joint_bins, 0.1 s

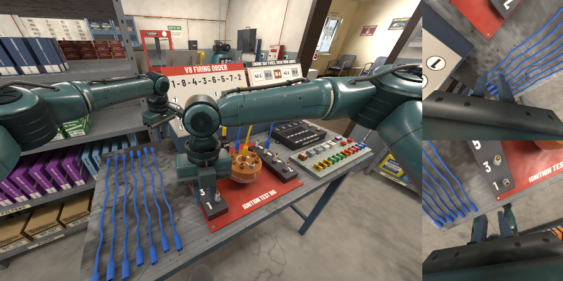R joints 109 17 -97 109 111 -83 79, 342 0 1029, -7 0 -100, 18 -98 -1, 23. L joints 105 16 -108 54 101 -87 -90, 621 164 1031, 10 12 -99, -81 58 -1, 23. Torso joints 395. Base. Camera 118 -5 1342, 83 -4 -55, -5 -100 0

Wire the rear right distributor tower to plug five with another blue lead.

124 120 128 119 133 124 124 54 129 133 126 135 120 135 120 54 128 128 128 128
